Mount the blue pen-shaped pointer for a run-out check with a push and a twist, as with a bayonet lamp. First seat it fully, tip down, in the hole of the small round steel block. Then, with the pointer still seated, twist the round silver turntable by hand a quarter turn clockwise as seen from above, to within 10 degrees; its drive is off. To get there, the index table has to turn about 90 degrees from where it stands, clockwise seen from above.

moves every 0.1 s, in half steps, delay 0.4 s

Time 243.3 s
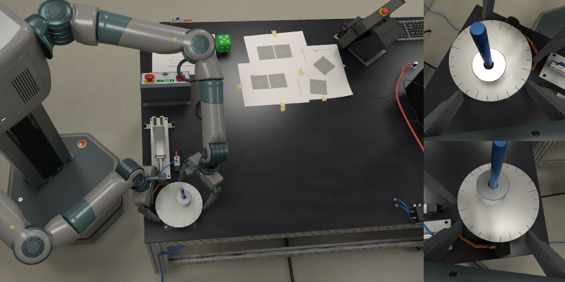C565 R484885362533594495485500401128e399820309 L513886370477595479433500575128e511783458

R539492512503528486500 L467500457490536510500
R539494512503530486495 L466500455490536510495
R539494509502528484500 L463502458490534510500
R539494507500524486500 L463502461493530510500
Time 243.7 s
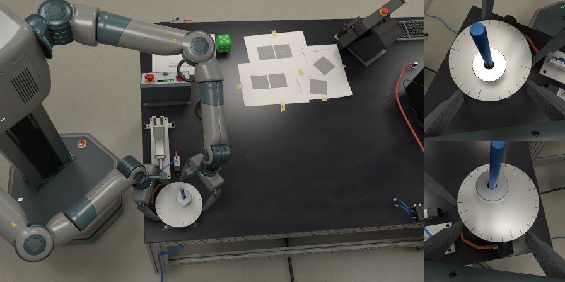C565 R485885363532594493478500402128e400821310 L513886370476595480439501579128e511783456

L460502464
hold
R537496495500504486500
hold
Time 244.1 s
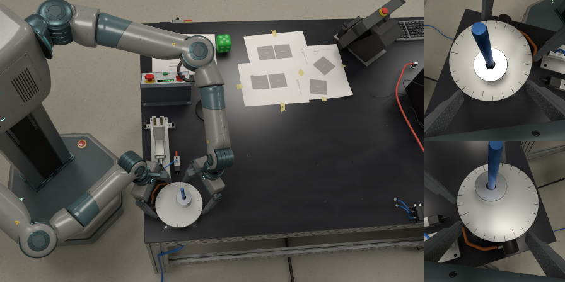C565 R485885365531594490466501406128e401822313 L515886368473595483449501586128e511785452

hold
hold
hold
R537496495500506486515 L455502468493514510515
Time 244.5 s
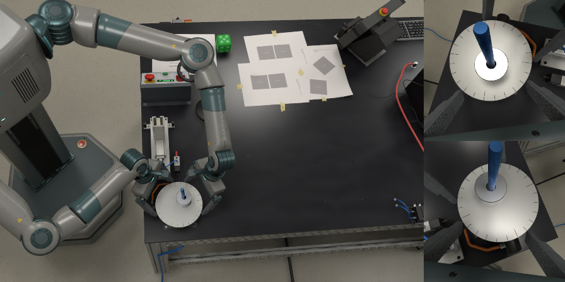C565 R485885366530595488462501407128e403823315 L515886367473595484452501588127e510785451

R537496495500508486500 L457504467491518511500
R538496497500514486500 L457504467493522510500
R538496497499516484500 L458504465493526510500
R540496498499522484500 L457504464493530510500
R540496498499526484500 L456504462494534511500
R541496497499528487500 L456506462494536511500
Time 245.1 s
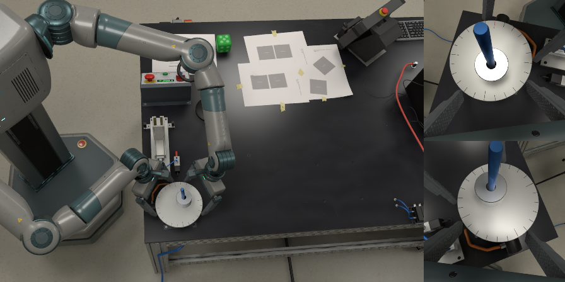C565 R485885366530595488461501408128e403823316 L515886367472595484453501588128e510785450

R541498494499528487500 L456506462494536511500
R541498491499530487500 L454508464494538511500
R540498490499530487500 L454508464497538511500
R541500488497532486500 L453510465496536510500
